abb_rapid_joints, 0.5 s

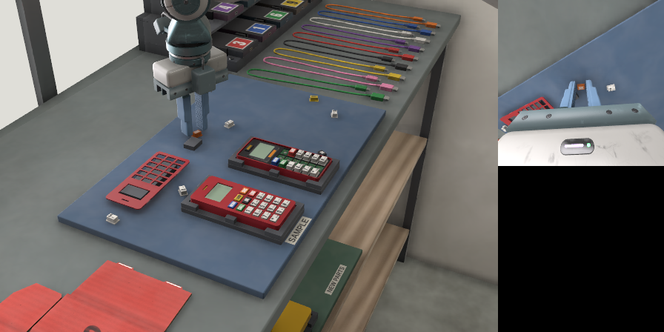R joints 20 66 51 62 -49 72 -124, 721 34 31, 0 -1 -100, -48 -88 1, 19. Torso joints 483. Camera 302 816 556, 31 -76 -57, -92 -38 0
MoveAbsJ [19.7,66.3,51.1,62.4,-49.0,71.5,-124.1], vmax, fine, tool0;
g_MoveTo 19.3;
Set_torso [482.6];

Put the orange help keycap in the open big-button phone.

MoveAbsJ [19.6,66.5,51.0,62.4,-49.1,71.4,-124.0], vmax, fine, tool0;
g_MoveTo 9.3;
